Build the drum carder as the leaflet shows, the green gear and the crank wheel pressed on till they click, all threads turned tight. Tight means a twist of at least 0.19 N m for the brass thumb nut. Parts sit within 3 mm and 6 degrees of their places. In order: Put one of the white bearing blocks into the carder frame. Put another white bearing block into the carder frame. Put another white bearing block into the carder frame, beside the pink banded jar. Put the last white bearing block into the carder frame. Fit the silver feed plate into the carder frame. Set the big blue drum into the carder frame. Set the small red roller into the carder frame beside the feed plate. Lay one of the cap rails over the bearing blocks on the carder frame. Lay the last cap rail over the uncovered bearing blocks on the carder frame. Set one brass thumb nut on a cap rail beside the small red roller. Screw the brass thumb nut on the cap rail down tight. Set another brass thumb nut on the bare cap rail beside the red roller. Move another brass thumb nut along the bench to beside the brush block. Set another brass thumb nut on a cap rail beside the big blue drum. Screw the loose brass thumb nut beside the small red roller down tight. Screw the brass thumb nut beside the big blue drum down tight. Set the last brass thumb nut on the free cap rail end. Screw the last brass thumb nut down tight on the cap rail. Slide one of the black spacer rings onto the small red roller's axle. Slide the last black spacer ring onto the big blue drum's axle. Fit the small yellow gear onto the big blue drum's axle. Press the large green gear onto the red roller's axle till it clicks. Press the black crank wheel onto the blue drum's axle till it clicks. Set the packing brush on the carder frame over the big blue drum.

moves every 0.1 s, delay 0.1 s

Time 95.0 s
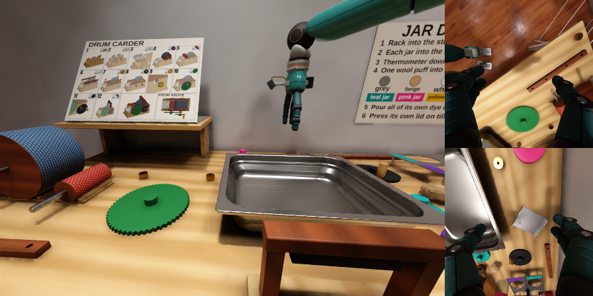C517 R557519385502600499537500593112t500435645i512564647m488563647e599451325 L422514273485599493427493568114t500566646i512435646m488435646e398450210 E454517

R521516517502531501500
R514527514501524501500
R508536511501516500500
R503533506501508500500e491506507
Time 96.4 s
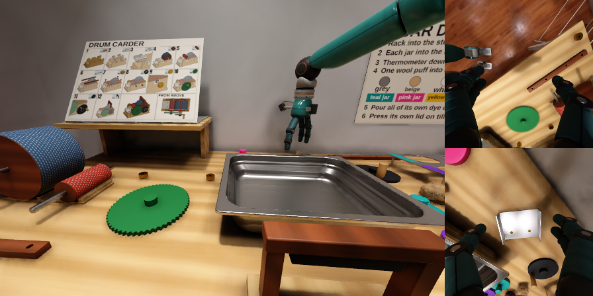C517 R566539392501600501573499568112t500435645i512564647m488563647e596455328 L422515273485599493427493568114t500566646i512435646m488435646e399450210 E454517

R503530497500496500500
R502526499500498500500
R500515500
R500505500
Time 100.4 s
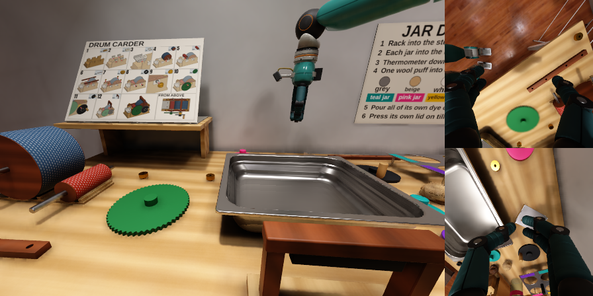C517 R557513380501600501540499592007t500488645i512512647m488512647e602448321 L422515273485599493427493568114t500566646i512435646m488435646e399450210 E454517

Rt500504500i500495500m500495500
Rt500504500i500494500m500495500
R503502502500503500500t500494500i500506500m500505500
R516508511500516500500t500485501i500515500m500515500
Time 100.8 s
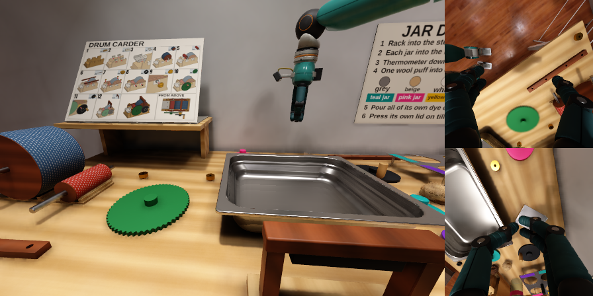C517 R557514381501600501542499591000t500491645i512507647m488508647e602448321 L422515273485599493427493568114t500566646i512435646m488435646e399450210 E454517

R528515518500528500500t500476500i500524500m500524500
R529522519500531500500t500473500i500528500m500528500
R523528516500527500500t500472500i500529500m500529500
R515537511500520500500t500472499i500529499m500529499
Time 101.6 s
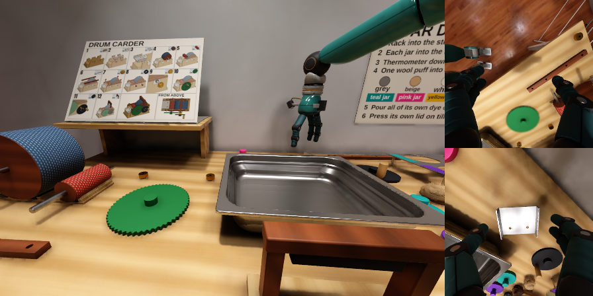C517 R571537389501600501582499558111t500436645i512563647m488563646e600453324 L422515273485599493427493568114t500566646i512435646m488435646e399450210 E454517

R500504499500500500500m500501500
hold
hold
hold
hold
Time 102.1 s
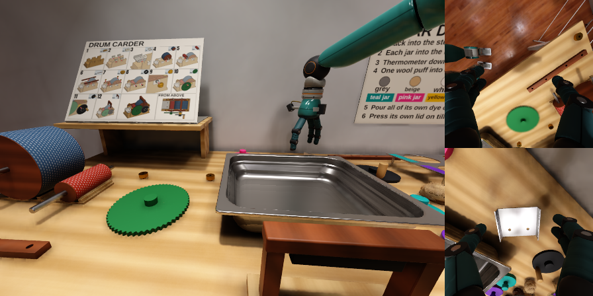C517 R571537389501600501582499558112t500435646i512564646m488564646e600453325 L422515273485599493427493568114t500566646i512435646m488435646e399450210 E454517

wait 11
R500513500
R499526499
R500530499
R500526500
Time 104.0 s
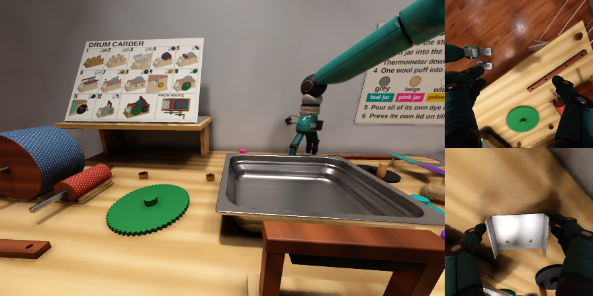C517 R571550389501600501582499558112t500435646i512564646m488564646e597457327 L422515273485599493427493568114t500566646i512435646m488435646e399450210 E454517

Rt500505500i500495500m500495500
Rt500506500i500494500
Rm500495500
Ri500494500m500495500
Ri500494500m500494500
Rt500501500i500494500m500494500
Rt500499500i500499500m500494500
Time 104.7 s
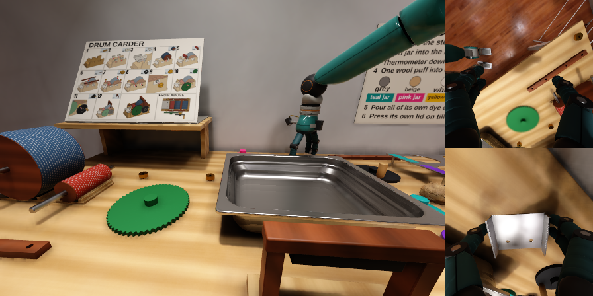C517 R571550389501600501582499558098t500440646i512555646m488555646e597457327 L422515273485599493427493568114t500566646i512435646m488435646e399450210 E454517

R500500500500501500500t500501500i500498500m500499500
Rt500514501i500489501m500490501
Rt500529500i500478500m500481500
Rt500538498i500471499m500472499
hold
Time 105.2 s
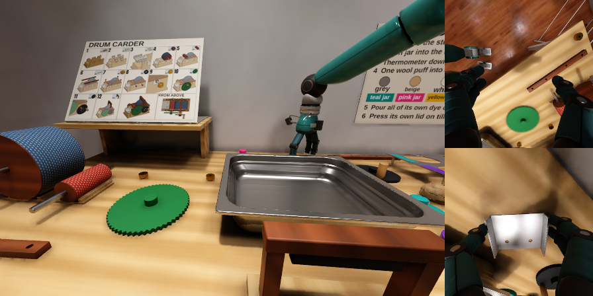C517 R571550389501600501582499557094t500442646i512553646m488553647e597457327 L422515273485599493427493568114t500566646i512435646m488435646e399450210 E454517

Rt500538496i500469498m500470498
Rm500471498
hold
R500498500
R500486500
R500471500500499500500
R500458500500498500500
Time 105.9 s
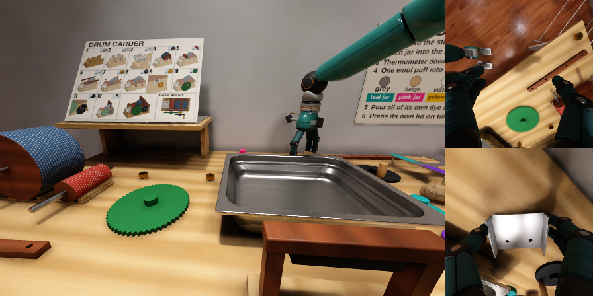C517 R571544389501600501582499557093t500443646i512553646m488553646e599455326 L422515273485599493427493568114t500566646i512435646m488435646e399450210 E454517

R499452499500496500500
R498454497500494500500
R495460494500491500500
R491466491500488500500
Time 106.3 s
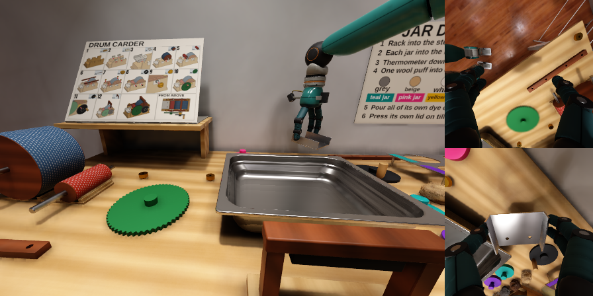C517 R570525388501600501577499564093t500443646i512553646m488553646e602450321 L422515273485599493427493568114t500566646i512435646m488435646e399450210 E454517

R488472489500486500500
R485479485499484500500
R482485482499482499500
R480489480500482499500
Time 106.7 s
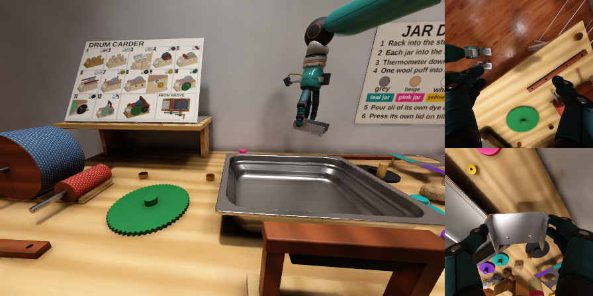C517 R563515382501600501560499580093t500443646i512553646m488553646e604448319 L422515273485599493427493568114t500566646i512435646m488435646e399450210 E454517

R479491479500482500500
R479492479499482500500
R478493479499482500500
R478493479500482500500
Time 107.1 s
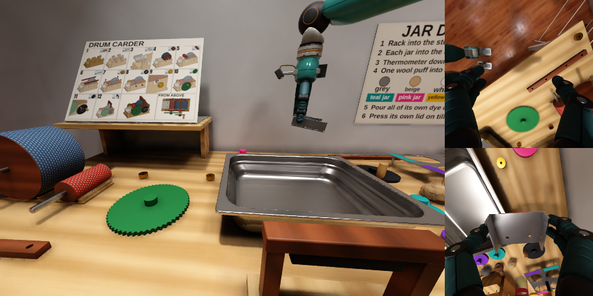C517 R554511373501600501536499593093t500443646i512553646m488553646e605447318 L422515273485599493427493568114t500566646i512435646m488435646e399450210 E454517

R478493479500482500500
R478492478500482500500
R480493480499484500500
R488495488499490500500
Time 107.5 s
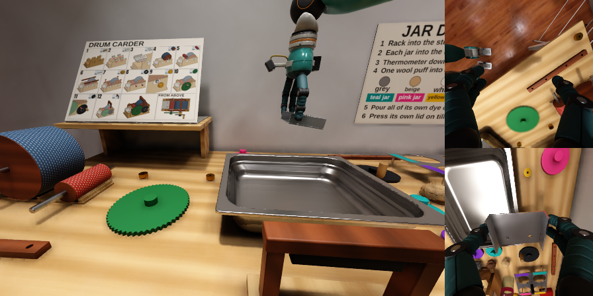C517 R544508363501600501508499600093t500443646i512553646m488553646e604447318 L422515273485599493427493568114t500566646i512435646m488435646e399450210 E454517

R496499496
hold
hold
B500500499
B499502493
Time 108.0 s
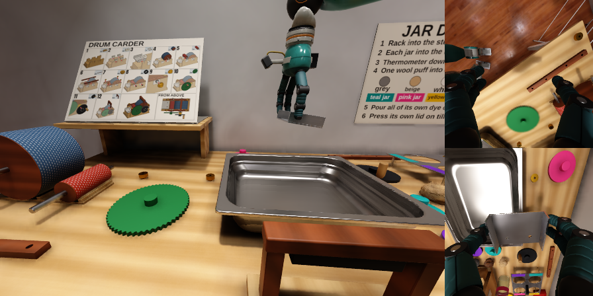C517 R543508363501600501507499600093t500443646i512553646m488553646e604447319 L422515273485599493427493568114t500566646i512435646m488435646e399450210 E454517

B497506482
B494510468
R500498498 B492514455
B490517444
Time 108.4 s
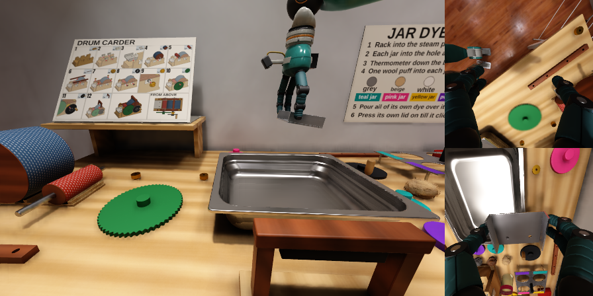C517 R544508363501600500508500600093t500443646i512553646m488553646e604447318 L422515273485599493427494568114t500566646i512435646m488435646e399450210 E454517

B489519435
B489521429
B489523426
B488524425
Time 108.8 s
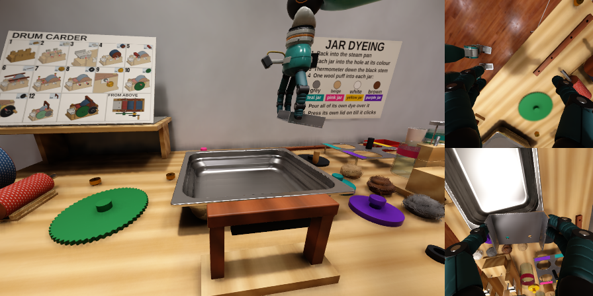C517 R544508363500600500508500600093t500443646i512553646m488553646e606447315 L422515273485599493427494568114t500566646i512435646m488435646e398450212 E454517

B488523425
B488521429
B490519436
B491517445
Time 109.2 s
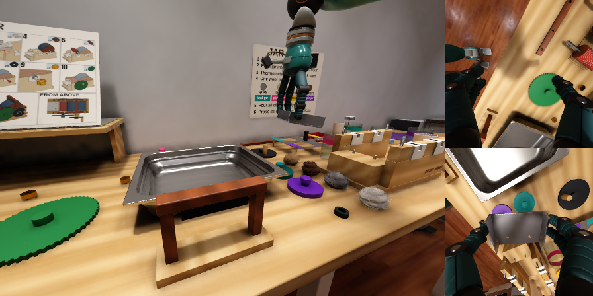C517 R544508363500600501508499600093t500443646i512553646m488553646e606447316 L422515273485599493427493568114t500566646i512435646m488435646e398450212 E454517

B493514455
B494510467
B497506480
hold
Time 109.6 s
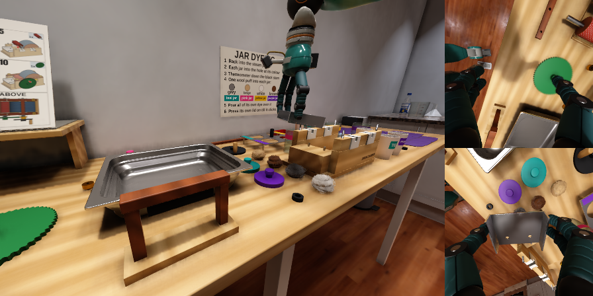C517 R544508363500600501508499600093t500443646i512553646m488553646e604447318 L422515273485599493427493568114t500566646i512435646m488435646e399450211 E454517

hold
hold
hold
hold
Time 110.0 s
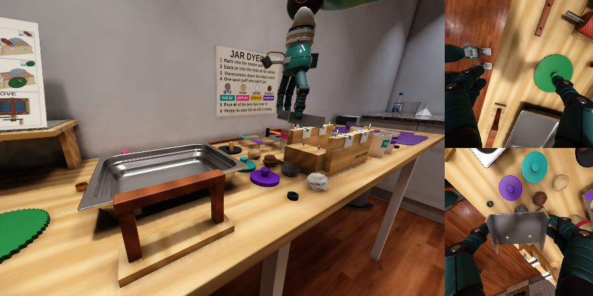C517 R543508363501600500507500600093t500443646i512553646m488553646e604447318 L422515273485599493427494568114t500566646i512435646m488435646e399450210 E454517

R507500503500493500500
R513501508500485500500
R517501510500482500500
R517500509501482500500
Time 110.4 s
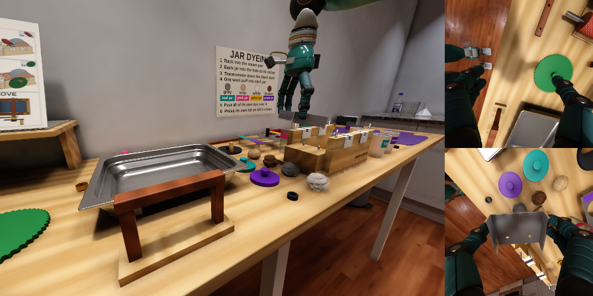C517 R548508366500600500490500600093t500443646i512553646m488553646e605446317 L422515273485599493427493568114t500566646i512435646m488435646e399450210 E454517

R516501509501482500500
R516501509501483500500
R516502509500483500500
R515504508500483500500
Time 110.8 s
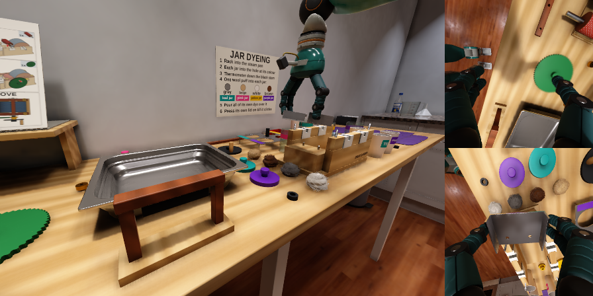C517 R555509369500600501465499594093t500443646i512553646m488553646e607445315 L422515273485599493427493568114t500566646i512435646m488435646e399450210 E454517

R512511507501486500500
R509518505501490500500
R505520503500494500500
R502516501
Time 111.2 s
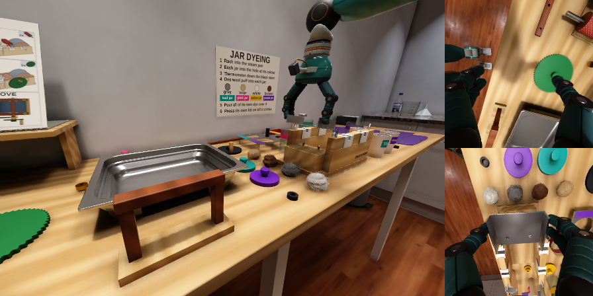C517 R559514371499600501451499587093t500443646i512553646m488553646e608446314 L422515273485599493427493568114t500566646i512435646m488435646e399450210 E454517

R500510500
R500504500
R500501500
hold
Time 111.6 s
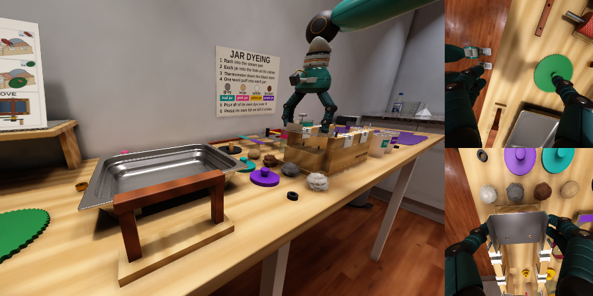C517 R559518372499600501450499587093t500443646i512553646m488553646e608446315 L422515273485599493427493568114t500566646i512435646m488435646e399450210 E454517

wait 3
R502503501501501498500
R504508503501502497500
R504513502501501497500
R502515501
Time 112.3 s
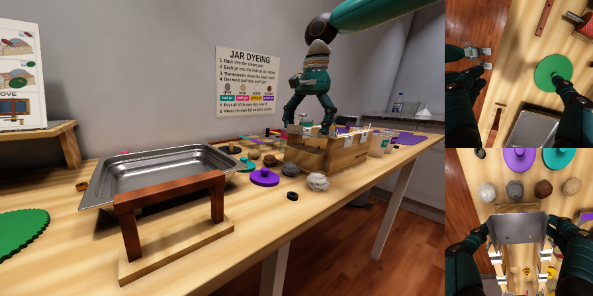C517 R561521372502600502451499587093t500443646i512553646m488553646e607446316 L422515273485599493427493568114t500566646i512435646m488435646e399450210 E454517

R501515500
R500513500
R500509500
R500505500
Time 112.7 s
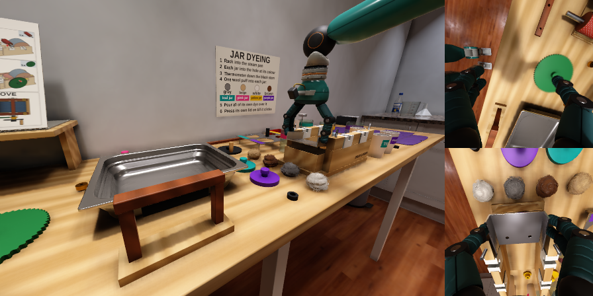C517 R561527372503600502451499587093t500443646i512553646m488553646e606447317 L422515273485599493427493568114t500566646i512435646m488435646e399450210 E454517

hold
hold
hold
hold
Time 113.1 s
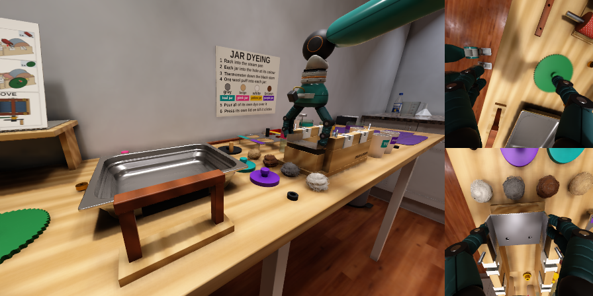C517 R561527373503600503451499587093t500443646i512553646m488553646e606447317 L422515273485599493427493568114t500566646i512435646m488435646e399450210 E454517

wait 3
R499501500501501498500
R499501500502500496500
R498501499502500496500
R498500499502500496500 L500500500
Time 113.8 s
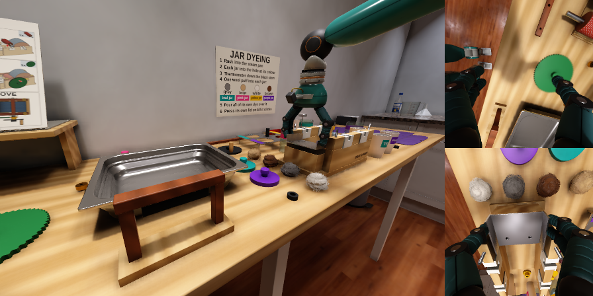C517 R561528372507600505451499587093t500443646i512553646m488553646e606447317 L422515273485599493427493568114t500566646i512435646m488435646e399450210 E454517

R499500500
hold
hold
hold
hold
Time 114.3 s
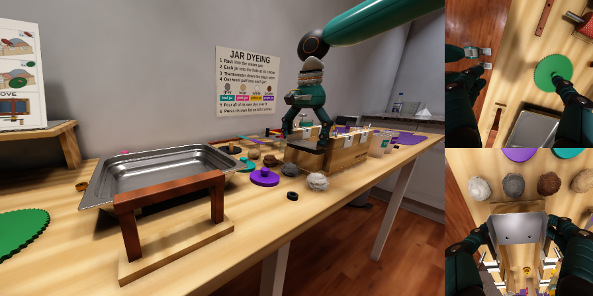C517 R561528373509599506451499587093t500443646i512553646m488553646e605448318 L422515273485599493427493568114t500566646i512435646m488435646e399450210 E454517

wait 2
R499499499502499499500
R499499499503498498500
R500499500503498498500
hold
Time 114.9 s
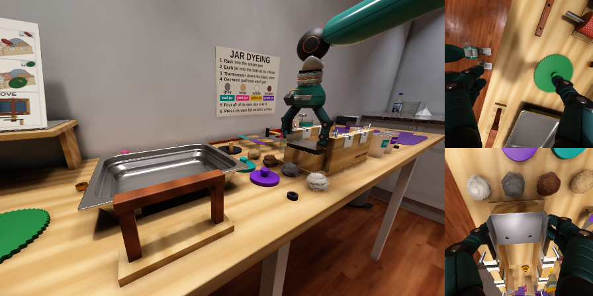C517 R560528372511599509449498586093t500443646i512553646m488553646e606447317 L422515273485599493427493568114t500566646i512435646m488435646e399450210 E454517

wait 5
R500500499
hold
R500502499
R500503499
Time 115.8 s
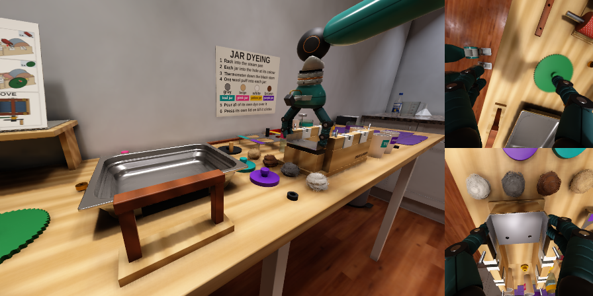C517 R560528372511599510449497586093t500443646i512553646m488553646e606447317 L422515273485599493427493568114t500566646i512435646m488435646e399450210 E454517

R500504500
R500504500
hold
hold
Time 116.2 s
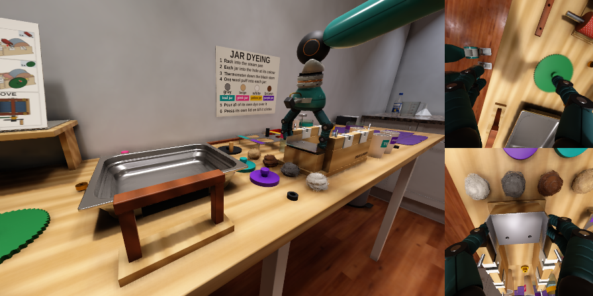C517 R561529372511599510449497586093t500443646i512553646m488553646e606448317 L422515273485599493427493568114t500566646i512435646m488435646e399450210 E454517

hold
R500503500
R500507500
hold
hold
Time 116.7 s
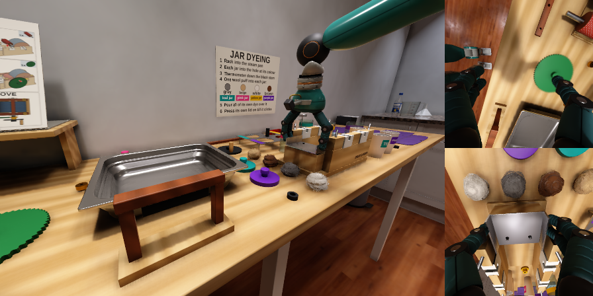C517 R561531372512599510449498586093t500443645i512553646m488553646e605448318 L422515273485599493427493568114t500566646i512435646m488435646e399450210 E454517

hold
R500501500t500529499i500477499m500478499 L488496480500500499500
R500501500500501500500t500510501i500492501m500492501 L476492460501500498500
Rt500499500i500501500m500501500 L470491451
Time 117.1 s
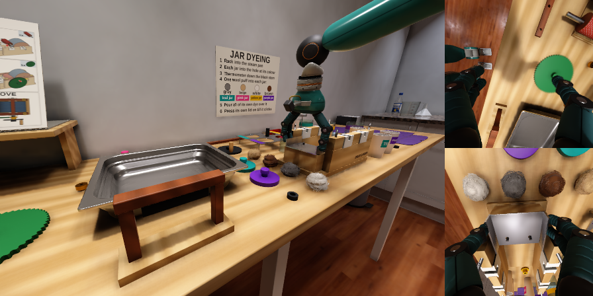C517 R560531372512599509449498586094t500442645i512553646m488553646e605448318 L419513267486599493427494568114t500566646i512435646m488435646e395450200 E454517

R499499499t500498500i500502500m500502500 L471491452501500498500
R499490499t500497500i500503500m500503500 L472491453500500498500
R499478498t500496500i500504500m500503500 L471491453500500498500
R496468497500499500500t500490499i500511500m500511500 L471491453501500498500
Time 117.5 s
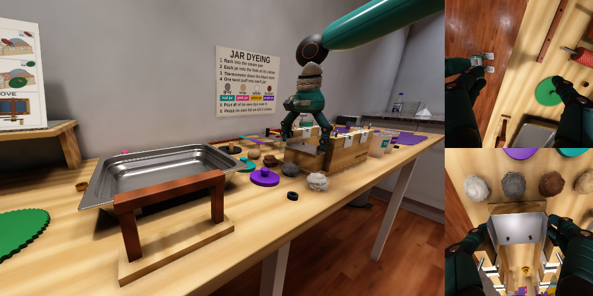C517 R560527372512599509450498586101t500438645i512557647m488557647e606447317 L405509244489599495426495568114t500566646i512435646m488435646e392449175 E454517

R492464494t500493500i500509500 L471491453501500498500e509495444
R484468490t500496500m500507500 L471491453500500498500e513494447
R477475486499500501500 L474491457500500498500
R470481482 L484495473
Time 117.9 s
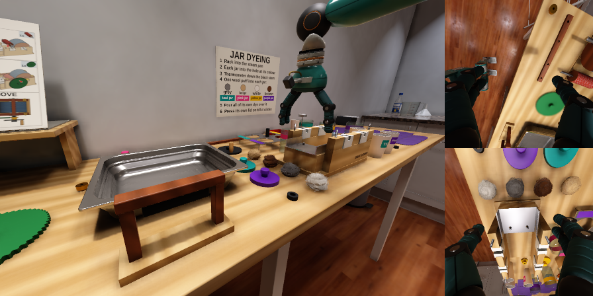C517 R555514369511599509449498586117t500432645i512565647m488566647e606446317 L394506227492600497426496567114t500566646i512435646m488435646e397447152 E454517

R466485479499500501500t500501500 L494498491
R461491476498500501500
R458494474
R457495473499499502500 L500500501500500500500
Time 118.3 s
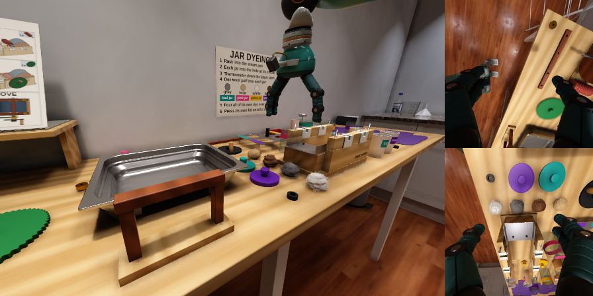C517 R537508358510599507449499586116t500433645i512565647m488566647e600448323 L391505222492600496426497567114t500566646i512435646m488435646e398447149 E454517

R457494473499499502500e476504518 L500500500e500500499
R458495473498500501500e472503519
R456495473498500502500
R457496473
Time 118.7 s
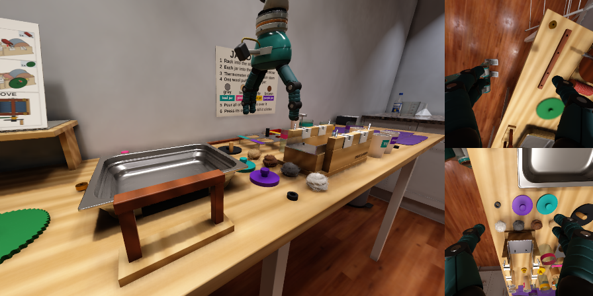C517 R518506346507600506448499586116t500433645i512565647m488566647e588450331 L391505222492600497426497567114t500566646i512435646m488435646e398447149 E454517

R460495475499499501500
R475497484499500501500
R491499494499500501500
R500500500
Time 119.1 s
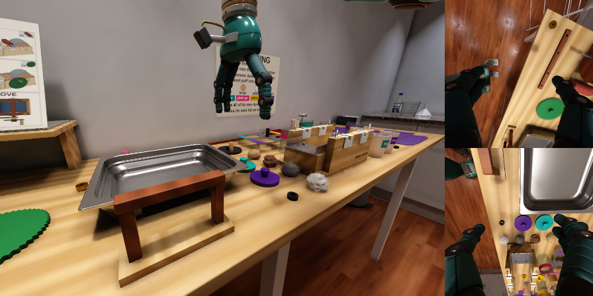C517 R507505339506600505448499586116t500433645i512565647m488566647e578452335 L391505222493600497426497567114t500566646i512435646m488435646e398447149 E454517

hold
hold
hold
hold
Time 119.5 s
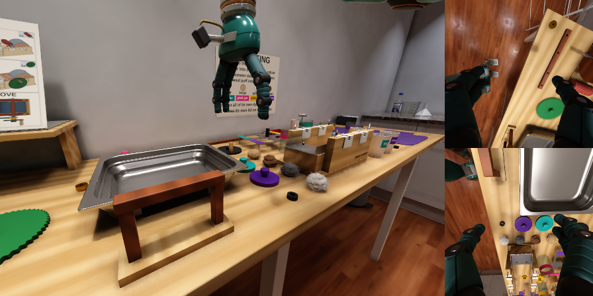C517 R507505339506600505448499585116t500433645i512565647m488566647e578452335 L391505222492600497426497567114t500566646i512435646m488435646e398447149 E454517

R500500500 L499500500
hold
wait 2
B502501503
B507504512
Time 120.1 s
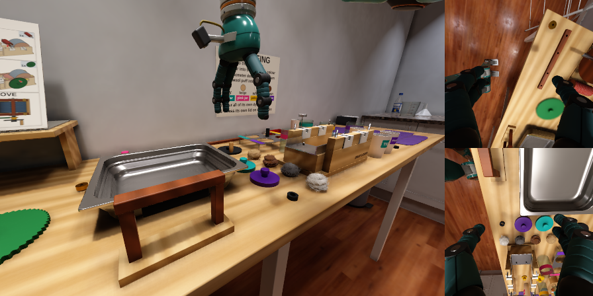C517 R507505339506600505448499585116t500433645i512565647m488566647e579452335 L391505222492600497426497567114t500566646i512435646m488435646e397447150 E454517

B514508526
R497501501 B521513539
B528517551
B533521561
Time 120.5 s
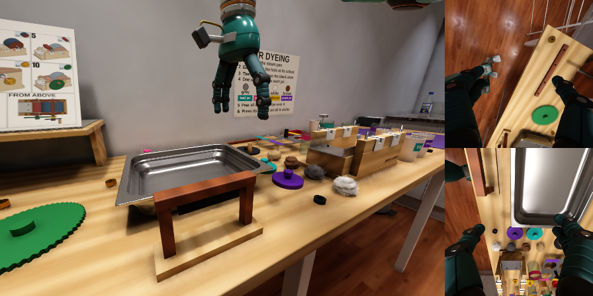C517 R507505340506600505448499585116t500433645i512565647m488566647e578452335 L391505222492600497426497567114t500566646i512435646m488435646e397447149 E454517

B537524568
L499501500 B539526573
B540527576
B540527576
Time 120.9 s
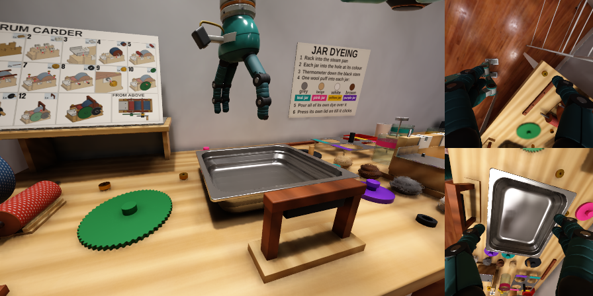C517 R507505340506600504448499585116t500433645i512565647m488566647e584452333 L391505222492600497426497567114t500566646i512435646m488435646e398447152 E454517

B538526573
B535524568
B532521560
B527517550
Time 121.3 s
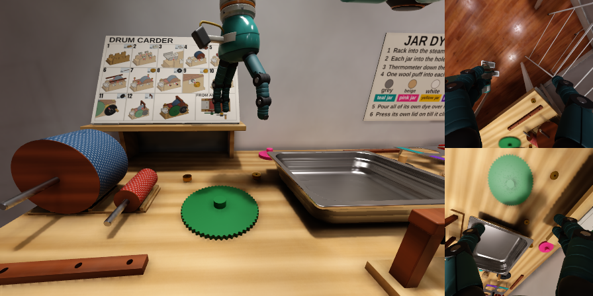C517 R507505340506600505448499585116t500433645i512565647m488566647e578452335 L391505222493600497426497567114t500566646i512435646m488435646e398447149 E454517

B521513539
B514508527
B507504513
hold
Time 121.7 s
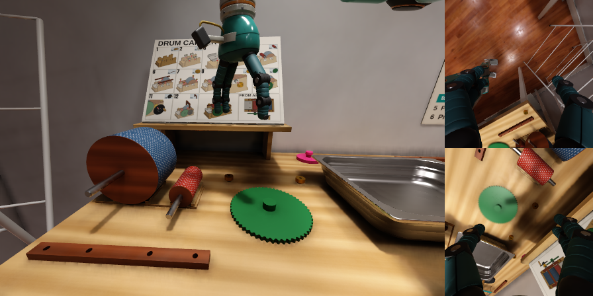C517 R507505340506600505448499585116t500433645i512565647m488566647e579452335 L391505222493600497426497568114t500566646i512435646m488435646e398447149 E454517

hold
hold
hold
hold
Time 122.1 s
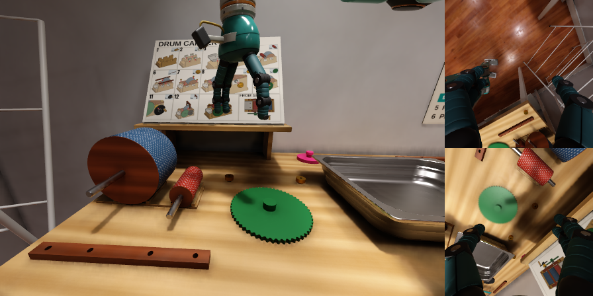C517 R507505340506600505448499585116t500433645i512565647m488566647e578452335 L391505222492600497426497567114t500566646i512435646m488435646e397447149 E454517

hold
hold
R480500500500507501500
R459500499500513502500
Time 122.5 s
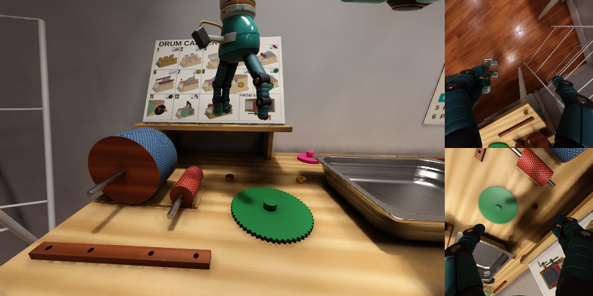C517 R504505340505600504451499587116t500433645i512565647m488566647e575452336 L391505222492600497426497567114t500566646i512435646m488435646e397447149 E454517

R449501499500516502500
R450500500500516502500
R451499499499516502500
R451500499499516502500
